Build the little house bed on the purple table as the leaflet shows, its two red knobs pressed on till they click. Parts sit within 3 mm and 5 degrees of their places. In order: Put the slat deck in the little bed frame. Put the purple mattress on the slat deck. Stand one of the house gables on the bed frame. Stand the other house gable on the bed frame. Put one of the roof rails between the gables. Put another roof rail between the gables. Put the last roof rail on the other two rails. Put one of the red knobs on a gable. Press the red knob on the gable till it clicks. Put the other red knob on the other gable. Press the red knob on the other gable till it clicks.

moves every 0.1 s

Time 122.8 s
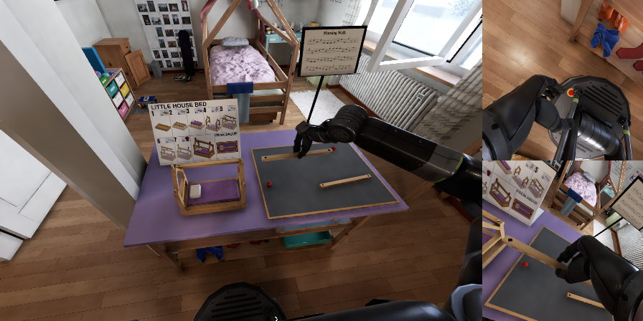C547 R551609363489599498488500599016t514534625i521560628m504569625r488561621l472571609e621569289 L435732239576565504562429466060t515491624i521416626m504416625r488415622l472413609e425620184 E492546

R447478485
R446481485e475501529
R444484484t499504498r499500500
R444488484t499505497
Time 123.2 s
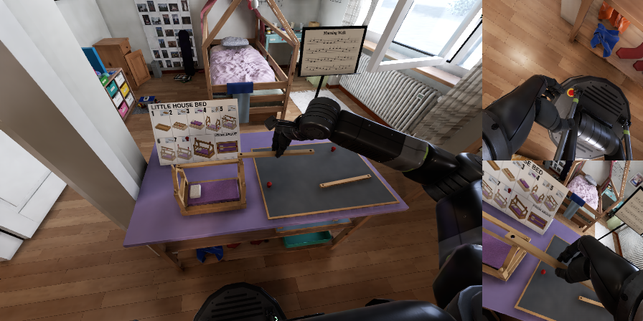C547 R529601356489599498488500599016t514533625i521560628m504569625r487560622l472571609e611569300 L435732239576565504562429466060t515491624i521416626m504416625r488415622l472413609e425620184 E492546

R443492483t499507496
R443495483t501511496r500499500
R443497484t502516495r501498500e453502528
R444499484t503519495r501496499e451501525
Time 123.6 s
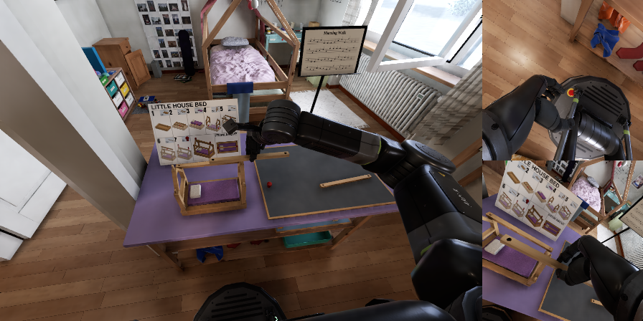C547 R506599349489599498488501599015t513534624i521559628m504569625r487562622l472571609e594571312 L435732239576565504562429466060t515491624i521416626m504416625r488415622l472413609e425620184 E492546

R443500483e448502522
R444500483e446503518
R445502484t499502500r500498499e446502514
R448506485t499502500r500496498e449503509
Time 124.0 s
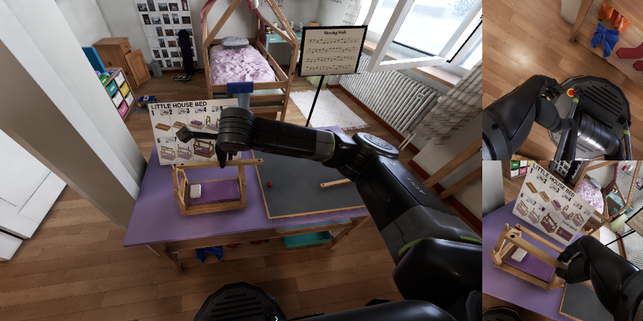C547 R484600342489599498487501599016t514534625i521560628m504569625r487561622l472571609e572572320 L435731239576565504562429466060t515491624i521416626m504416625r488415622l472413609e425620184 E492546

R460515488t499504500r501495498e461507503
R475524493t500509498r501495498
R489531497t502515496
R497534499t502516495r500498499
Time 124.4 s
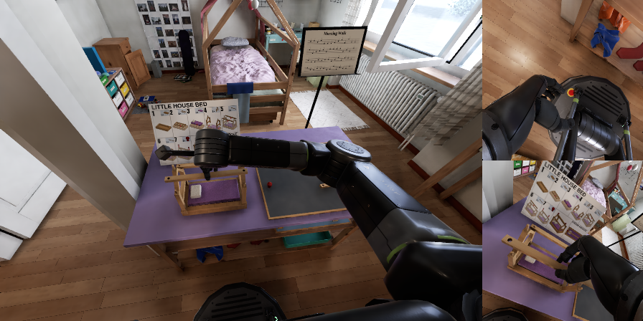C547 R474610339489599498487501599017t513532626i521559627m504569625r488559621l472571609e561577320 L436732239576564504562429466060t515491624i521416626m504416625r488415622l472413609e426620184 E492546

R500530500
R501523501
R501512501
R501504501
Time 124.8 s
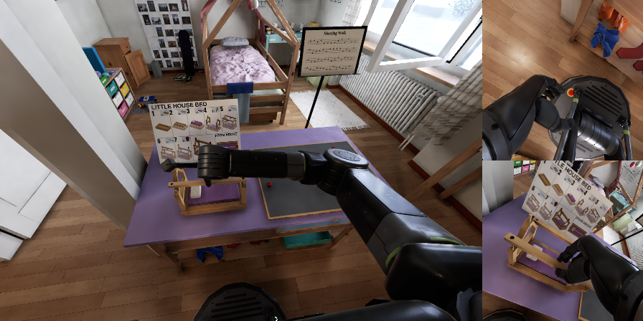C547 R474618339489599498487501599016t514534625i521560628m504569625r488560621l472571609e562582318 L435732239576564504562429466060t515491624i521416626m504416625r488415622l472413609e426620184 E492546

hold
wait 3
R502500501
hold
hold
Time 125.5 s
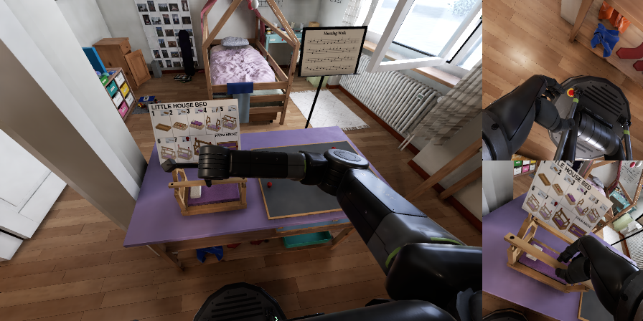C547 R474619339489599498487501599016t514534625i521560628m504569625r488560621l472571609e562582318 L435732239576564504562429466060t515491624i521416626m504416625r488415622l472413609e426620184 E492546

hold
R503503500500498501500
R504506500501497501500
R504507500
R502505501
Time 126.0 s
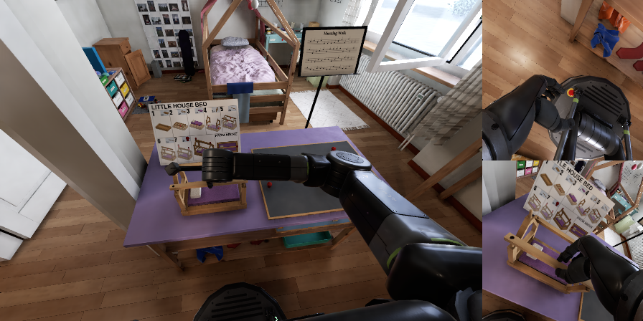C547 R475621339488599499485500599016t514534625i521560628m504569625r488560621l472571609e564583318 L435732239576564504562429466060t515491624i521416626m504416625r488415622l472413609e425620184 E492546

R501503501
hold
hold
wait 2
R500501501
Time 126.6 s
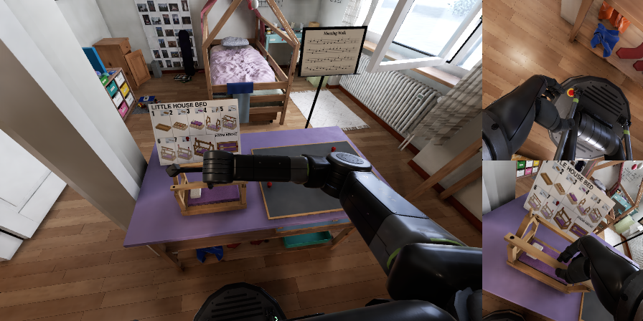C547 R475622339488599499485499599016t514534625i521560628m504569625r488560621l472571609e564584317 L435732239576564504562429466060t515491624i521416626m504416625r488415622l472413609e426620184 E492546

R500503501e500498501
R500505501499499500500
R500505501
R500505501
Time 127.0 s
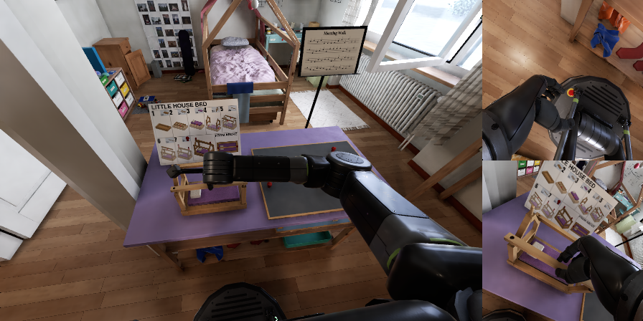C547 R475623339488599498484500599016t514534625i521560628m504569625r488560621l472571609e564583318 L435732239576564504562429466060t515491624i521416626m504416625r488415622l472413609e426620184 E492546

R501505501
R501503501
hold
hold
R501503500
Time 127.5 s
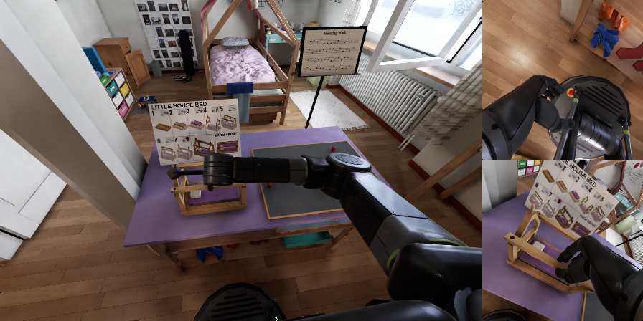C547 R475625339488599498484500599016t514534625i521560628m504569625r488560621l472571609e564584317 L435732239576564504562429466060t515491624i521416626m504416625r488415622l472413609e426620184 E492546

R501505500
R501507501
R501505502
R501503501
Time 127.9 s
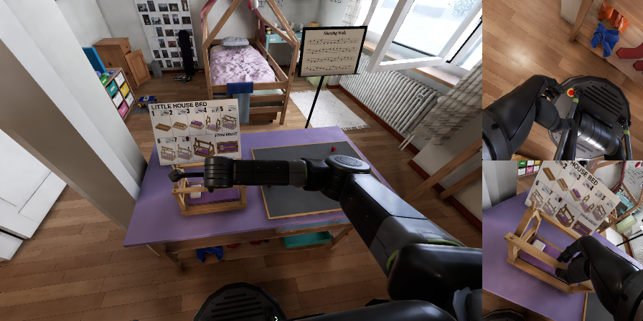C547 R475627339488599498484500599016t514534625i521560628m504569625r488560621l472571609e564585317 L435732239576564504562429466060t515491624i521416626m504416625r488415622l472413609e426620184 E492546

hold
hold
Rt497487499i500507500r500509500
Rt498486498r501507499
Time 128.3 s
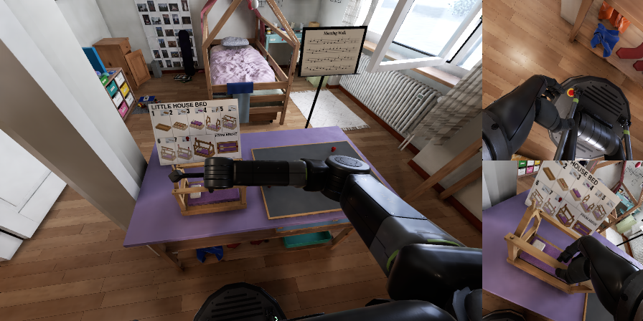C547 R475627339488599498484500599017t514533625i521561628m504569625r488561621l472571609e564586317 L435732239576564504562429466060t515491624i521416626m504416625r488415622l472413609e426620184 E492546

Rt498486498i500507500r502507498
Rt499492499i500505500r500506500
Rt500501500i500503499r499503501
Rt500504501i500502499
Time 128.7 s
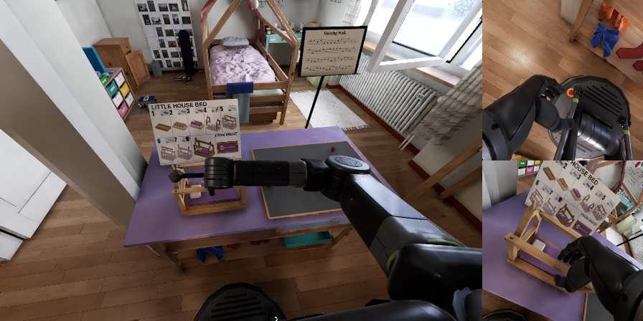C547 R475627339488599498484500599034t511520623i521569627m504569625r488570621l472571609e564586317 L435732239576564504562429466060t515491624i521416626m504416625r488415622l472413609e426620184 E492546

Rt500505501r499499501
Ri500499499
Rt500502500
hold
hold
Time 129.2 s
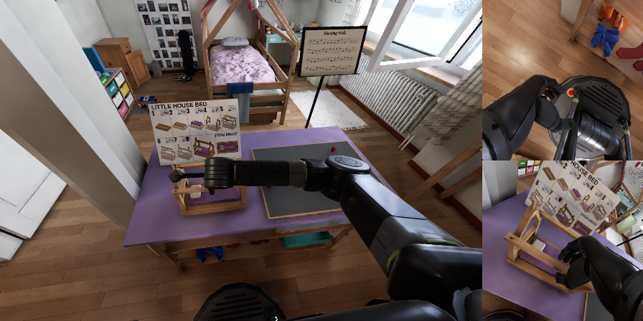C547 R475627339488599498484500599029t512525624i521568626m504569625r487569621l472571609e565586317 L435732239576564504562429466060t515491624i521416626m504416625r488415622l472413609e426620184 E492546

R500491501
R500480501
R500464501i500501500
R502454501e497477509
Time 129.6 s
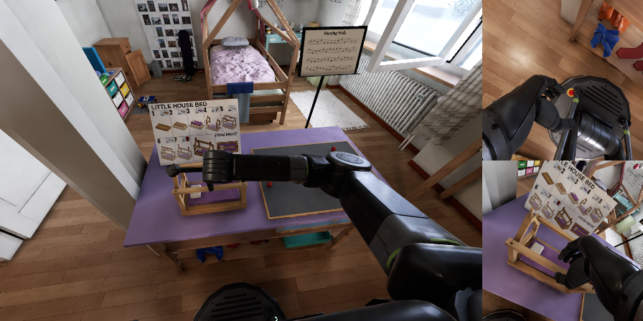C547 R475620339488599498484500599029t512525624i521568626m504569625r487569621l472571609e564583318 L435732239576564504562429466060t515491624i521416626m504416625r488415622l472413609e426620184 E492546

R507448502e501471510
R515449504
R532466508
R548484512
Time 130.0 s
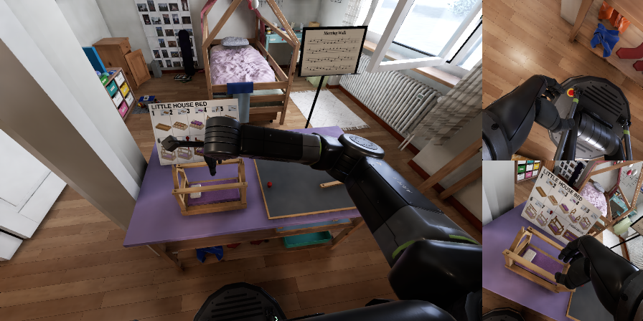C547 R481601340488599498484500599029t512525624i521569626m504569625r487569621l472571609e568573321 L436732239576564504562429466060t515491624i521416626m504416625r488415622l472413609e426620184 E492546

R558496514500499500500
R559499515e559497482
R558501514e557495478
R557502514
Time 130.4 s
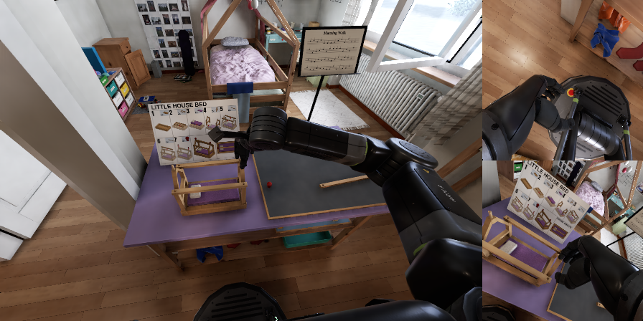C547 R504600346488599498483500599029t512525624i521569626m504569625r487569621l472571609e591572314 L435732239576565504562429466060t515491624i521416626m504416625r488415622l472413609e425620184 E492546

R557504514500499500500
R556506514
R556509513
R556511513499499500500
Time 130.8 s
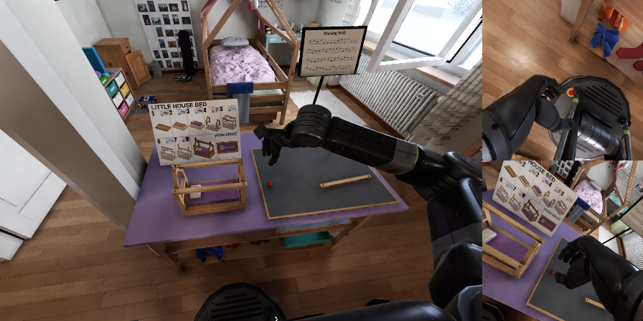C547 R527603351488599498482499598029t512525624i521569626m504569625r487569621l472571609e610571301 L435732239576565504562429466060t515491624i521416626m504416625r488415622l472413609e425620184 E492546

R555513514
R555515515e532490465
R554518514e527489467
R553519513500500499500
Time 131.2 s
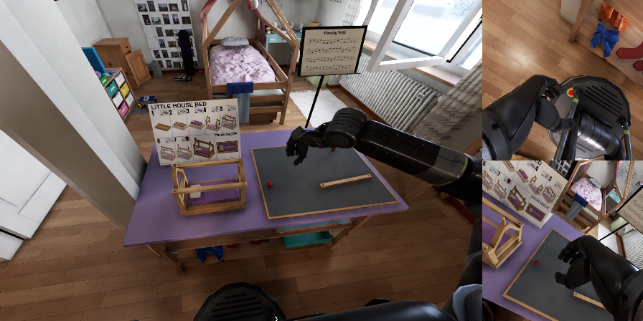C547 R549608356488599498481500598029t512525624i521569626m504569625r487569621l472571609e623567287 L435731239576565504562429466060t515491624i521416626m504416625r488415622l472413609e425620184 E492546

R553521513500499499500
R553521513
R553521513
R553520513
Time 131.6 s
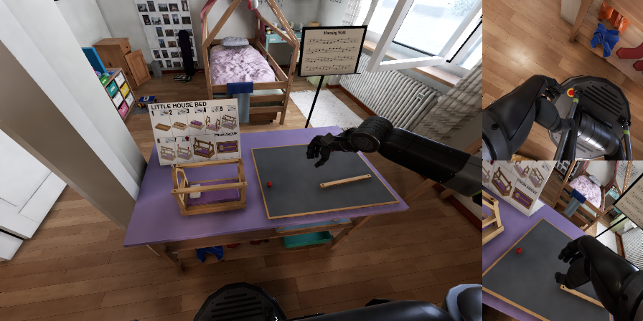C547 R571617361488599497480500598029t512525624i521569626m504569625r487569621l472571609e629565277 L435731239576565504562429466060t515491624i521416626m504416625r488415622l472413609e425620184 E492546

R553521514500499500500
R553521514
R553521513
R553520513
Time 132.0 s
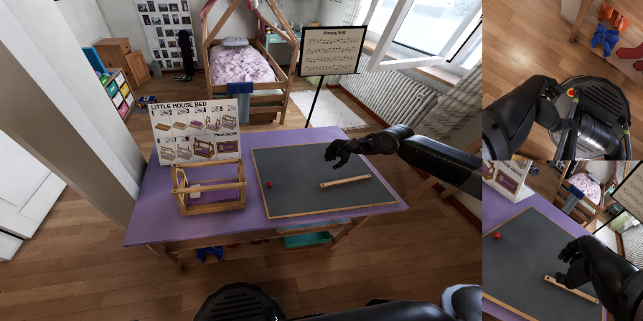C547 R592626366488599497479500598029t512525624i521569626m504569625r487569621l472571609e631564273 L435731239576565504562429466060t515491624i521416626m504416625r488415622l472413609e425620184 E492546

R552519513501499500500
R551521513
R550524513
R545528511
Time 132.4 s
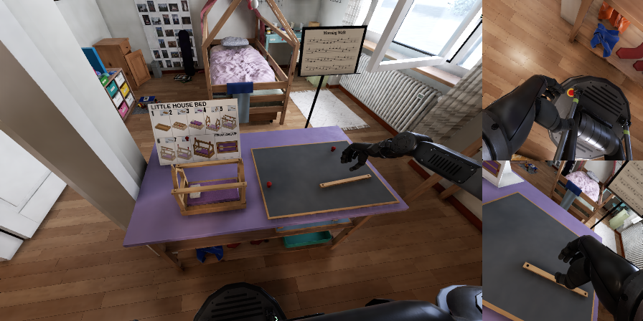C547 R614634371487599498478500598029t512525624i521569626m504569625r487569621l472571609e629568275 L435731239576565504562429466060t515491624i521416626m504416625r488415622l472413609e425620184 E492546

R534534509e488517515
R522537506
R511533503
R504525501
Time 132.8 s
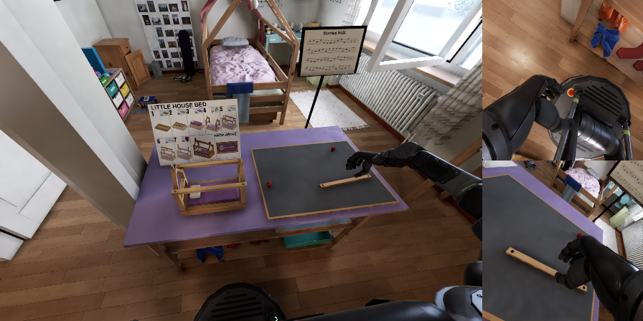C547 R624649373487599497478500598029t512525624i521569626m504569625r487569621l472571609e624576280 L435732239576565504562429466060t515491624i521416626m504416625r488415622l472413609e425620184 E492546

R500513501
R499504501500499499500
R499499501
hold
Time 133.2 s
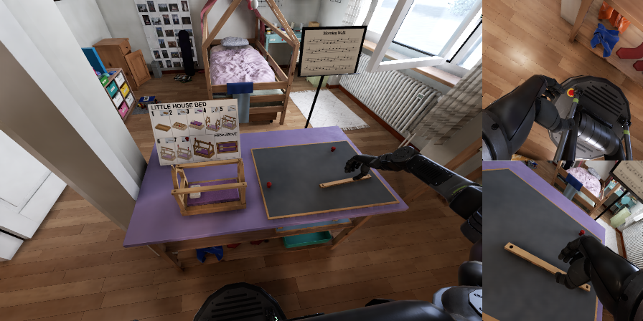C547 R625652374488599498477500597029t512525624i521569626m504569625r487569621l472571609e623578281 L435732239576565504562429466060t515491624i521416626m504416625r488415622l472413609e425620184 E492546

hold
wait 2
R497499501
hold
hold
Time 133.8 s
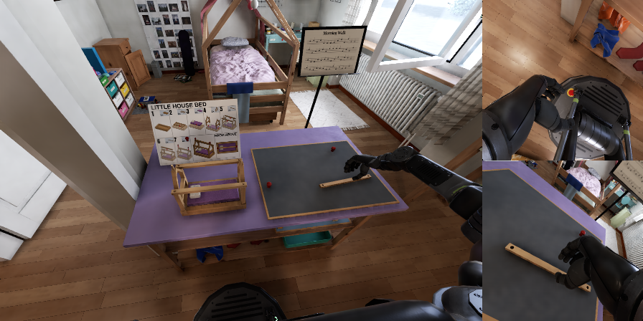C547 R624652374488599498477500597029t512525624i521569626m504569625r487569621l472571609e623578281 L435732239576565504562429466060t515491624i521416626m504416625r488415622l472413609e425620184 E492546

hold
R500507501
R500515502499501500500
R499522502
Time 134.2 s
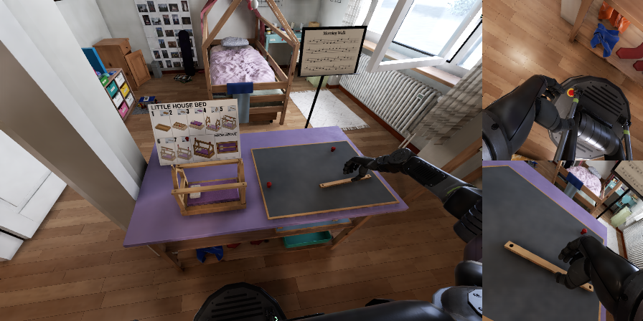C547 R624656374488599497478500598029t512525624i521569626m504569625r487569621l472571609e622580282 L435732239576565504562429466060t515491624i521416626m504416625r488415622l472413609e425620184 E492546

R500522502
R499519500
R499514500
R499507500
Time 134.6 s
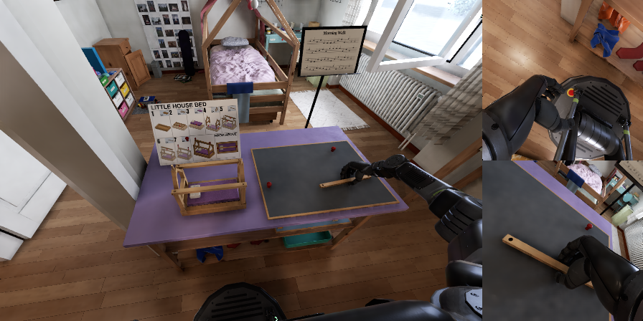C547 R624663374488599497478500598029t512525624i521569626m504569625r487569621l472571609e618584285 L435732239576565504562429466060t515491624i521416626m504416625r488415622l472413609e425620184 E492546

hold
R499501500
Rm499499501
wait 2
R500499500
Rm500500501
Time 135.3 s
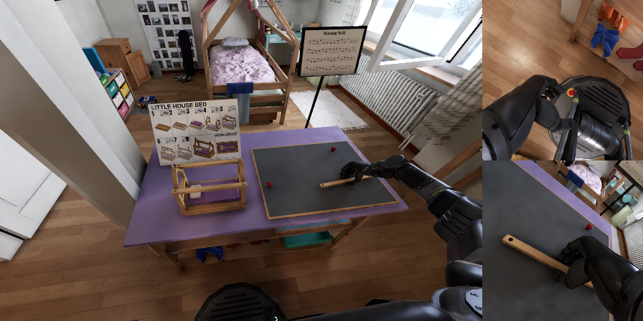C547 R624663374488599497478500598028t512525624i521569626m503568626r487569621l472571609e618585285 L435732239576565504562429466060t515491624i521416626m504416625r488415622l472413609e425620184 E492546

R500499501m500501500
Rm501501499
hold
hold
Rt501507500i500493499r500492500
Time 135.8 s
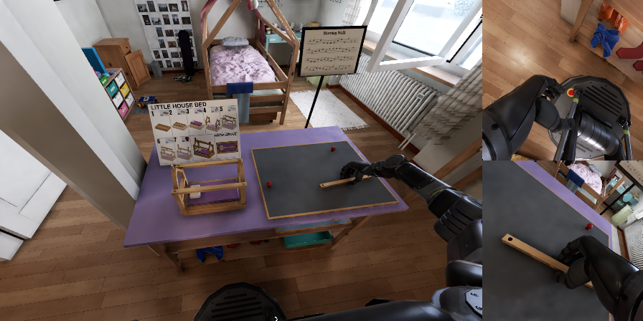C547 R624663374488599497478500598029t512525624i521569626m504569625r487569621l472571609e618585285 L435732239576565504562429466060t515491624i521416626m504416625r488415622l472413609e425620184 E492546

Rt501512500i501493500r500491500
Ri501493500m500499500
Ri500493500
Rt501506500i500493500r501497500
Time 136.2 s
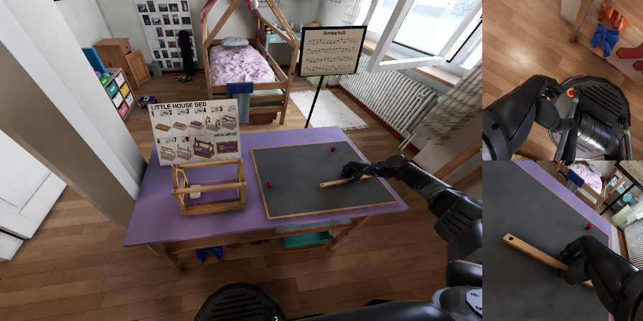C547 R624663374488599497478500598016t513534625i521561626m504568625r487562622l472571609e618585285 L435732239576565504562429466060t515491624i521416626m504416625r488415622l472413609e425620184 E492546

Rt502508499i499493500r501495499
Rt503512497i500493499r501494499
Rt503515496i499490498r501494498
Rt503515495r501494497
hold
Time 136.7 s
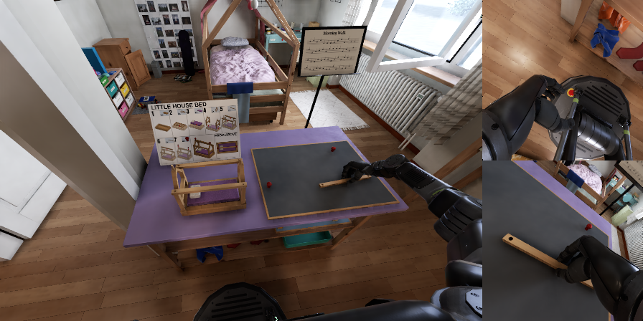C547 R624663374488599497478500598015t513534625i521560628m504568625r488560622l472571609e618585285 L435732239576565504562429466060t515491624i521416626m504416625r488415622l472413609e425620184 E492546

hold
R499491500
R498480500
R491466500
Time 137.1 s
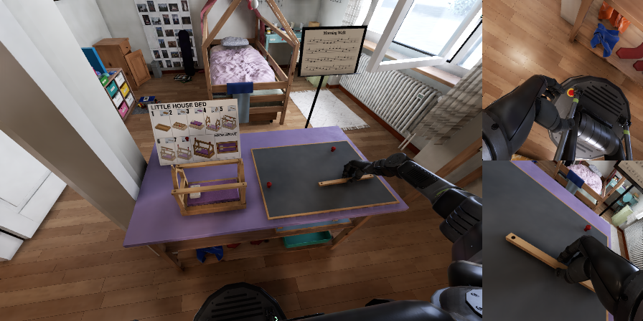C547 R624660374488599497478500598015t515534625i521561628m504568625r488559621l472571609e620582283 L435732239576565504562429466060t515491624i521416626m504416625r488415622l472413609e425620184 E492546

R480459499e520471485
R467458497e519470485
R458463495500501500500e515474487
R452466494
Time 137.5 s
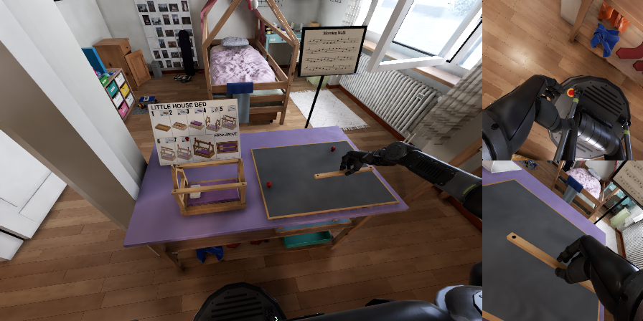C547 R613644373489599497479500598015t515534625i521561628m504568625r488559621l472571609e627571278 L435732239576565504562429466060t515491624i521416626m504416625r488415622l472413609e425620184 E492546

R450467494
R450467495499501501500
R450467495
R450467495500501500500
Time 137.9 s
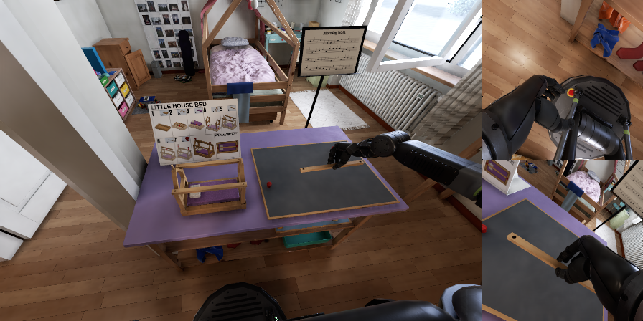C547 R593631370488599497480500598015t515534625i521561628m504568625r488559621l472571609e629566276 L435732239576565504562429466060t515491624i521416626m504416625r488415622l472413609e425620184 E492546

R451468494500501500500
R450467494
R450467495
R450467495500501500500
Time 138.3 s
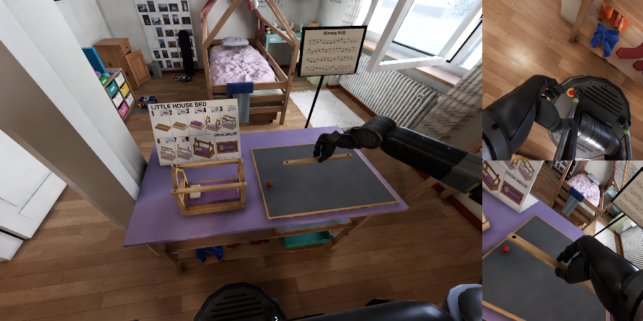C547 R574618367488599498481500598015t515534625i521561628m504568625r488559621l472571609e628565280 L435732239576565504562429466060t515491624i521416626m504416625r488415622l472413609e425620184 E492546

R450468495e489496521
R450470494499501500500e486497524
R448472494
R446475494500501500500
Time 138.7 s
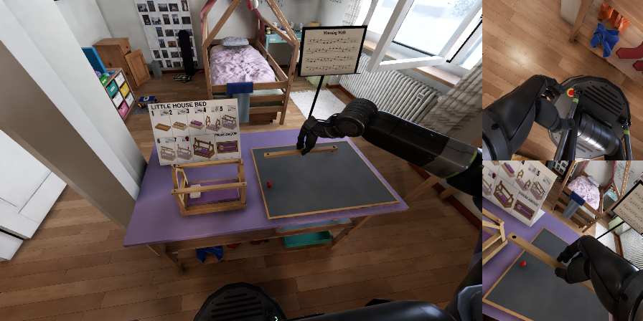C547 R554605364488599497482500598015t515534625i521561628m504568625r488559621l472571609e622565289 L435731239576565504562429466060t515491624i521416626m504416625r488415622l472413609e425620184 E492546

R446478494500501500500
R443482493
R444485494
R443489494500501500500e462500533
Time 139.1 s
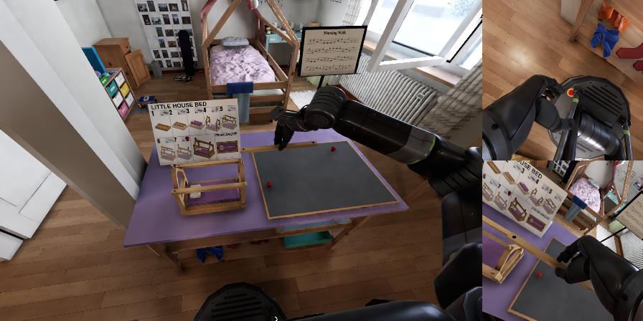C547 R532598362488599498483500599015t515534625i521561628m504568625r488559621l472571609e610566302 L435732239576565504562429466060t515491624i521416626m504416625r488415622l472413609e425620184 E492546

R443492493e460498531
R441495493500501501500e455498530
R441498493
R443499494500501500500
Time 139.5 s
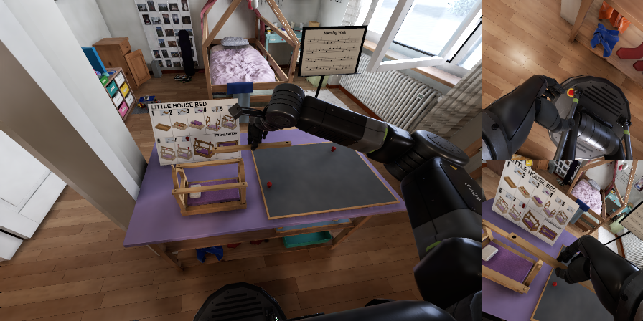C547 R508595359488599498485500599015t515534625i521561628m504568625r488559621l472571609e593566314 L435732239576565504562429466060t515491624i521416626m504416625r488415622l472413609e425620184 E492546

R442500493500501500500
R442500493500501500500
R443500493500501500500e445496514
R448504494
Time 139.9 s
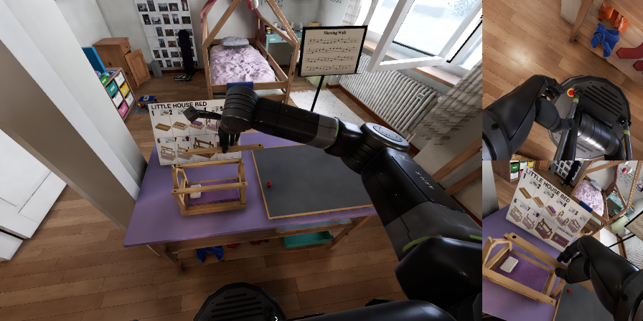C547 R485596355488599498486501599015t515535625i521561628m504568625r488559621l472571609e571566321 L435732239576565504562429466060t515491624i521416626m504416625r488415622l472413609e425620184 E492546

R457508494
R474514496
R489516499500501501500
R499512501
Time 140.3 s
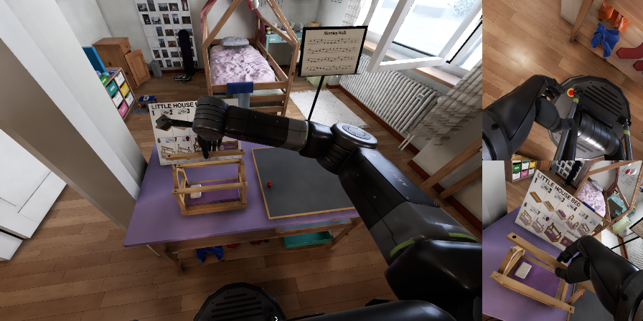C547 R473600354488599498487500599015t515535625i521561628m504568625r488559621l472571609e560568322 L436732239576564504562429466060t515491624i521416626m504416625r488415622l472413609e426620184 E492546

hold
hold
hold
hold
hold
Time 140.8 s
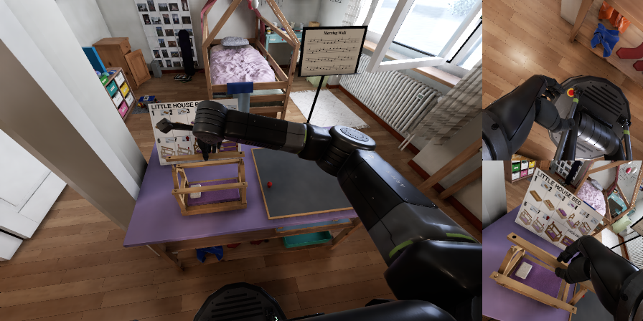C547 R473602354488599498487500599015t515535625i521561628m504568625r488559621l472571609e560569322 L435732239576564504562429466060t515491624i521416626m504416625r488415622l472413609e426620184 E492546

R502499501
R503500501
hold
hold
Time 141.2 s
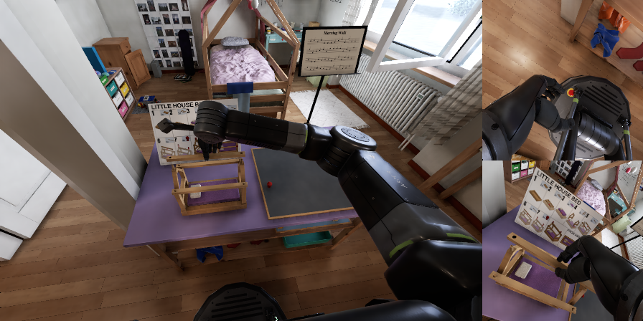C547 R473602354488599498487500599015t515535625i521561628m504568625r488559621l472571609e560569322 L435732239576564504562429466060t515491624i521416626m504416625r488415622l472413609e425620184 E492546

hold
R501500501501498501500
R502501501501497502500
R503502500501496503500
R503503500501496503500
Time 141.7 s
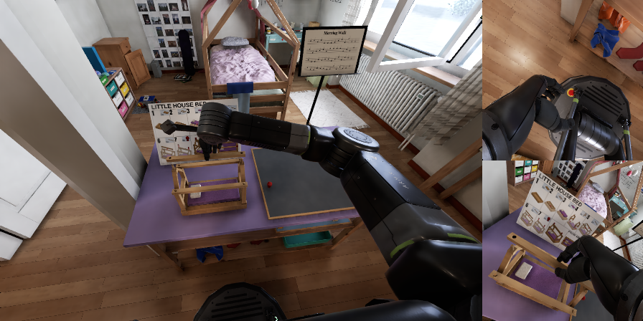C547 R473602354486599499484499599015t515535625i521561628m504568625r488559621l472571609e562570322 L435732239576564504562429466060t515491624i521416626m504416625r488415622l472413609e426620184 E492546

R503503501502495503500
R502503501501496503500
R502503501501497502500
R501504501
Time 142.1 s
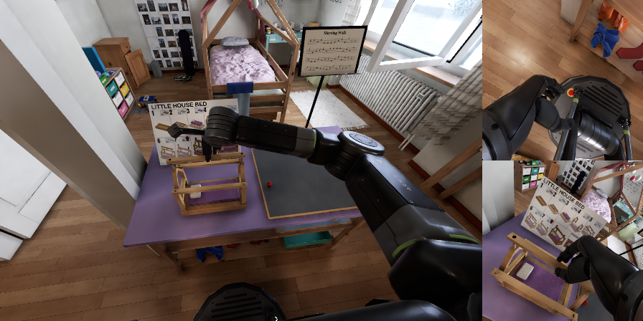C547 R474604354482598500479496598015t515535625i521561628m504568625r488559621l472571609e566572321 L435732239576564504562429466060t515491624i521416626m504416625r488415622l472413609e425620184 E492546

R501504501
hold
hold
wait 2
R501501500
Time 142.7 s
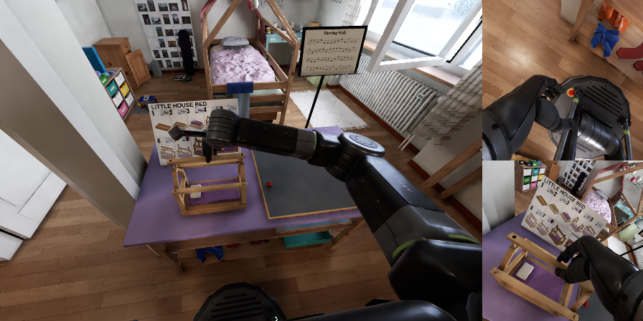C547 R474605354482598500478496598015t515535625i521561628m504568625r488559621l472571609e566572321 L435732239576564504562429466060t515491624i521416626m504416625r488415622l472413609e425620184 E492546

R501503500
R501504500500500501500
R501504501
R501505501
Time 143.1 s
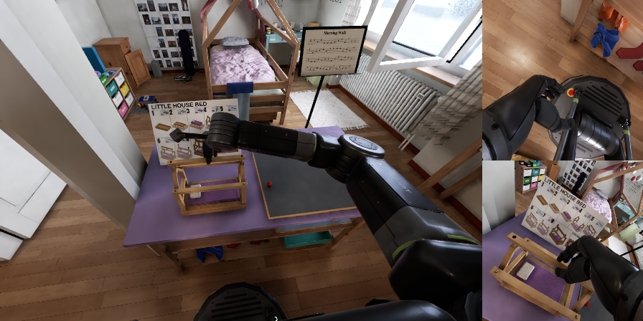C547 R474607354481598500478496598015t515535625i521561628m504568625r488559621l472571609e566573321 L435732239576564504562429466060t515491624i521416626m504416625r488415622l472413609e425620184 E492546

R501505501
R501503501
hold
hold
R501503501e501498500
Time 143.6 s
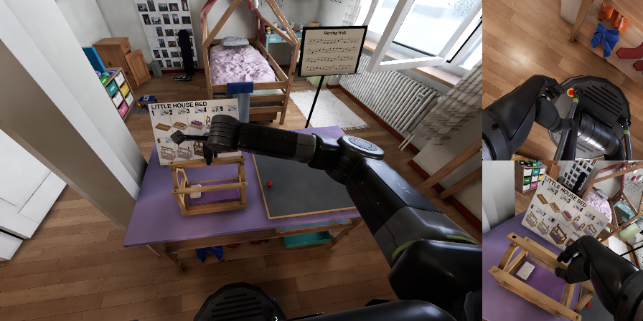C547 R474608354481598500478496598015t515534625i521561628m504568625r488559621l472571609e567574320 L435732239576564504562429466060t515491624i521416626m504416625r488415622l472413609e425620184 E492546

R501506501
R501507501
R501508500
R501508500
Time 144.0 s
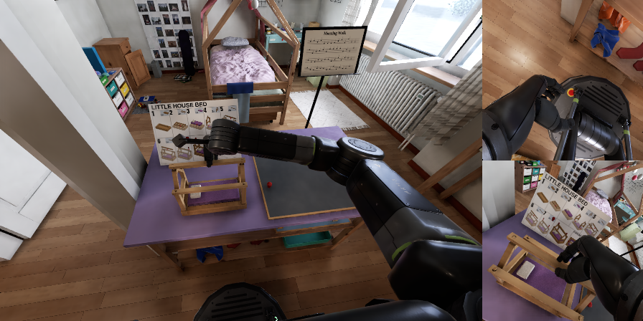C547 R474611354481598500478496598015t515534625i521561628m504568625r488559621l472571609e567575320 L435732239576564504562429466060t515491624i521416626m504416625r488415622l472413609e425620184 E492546

R501507501
hold
hold
hold
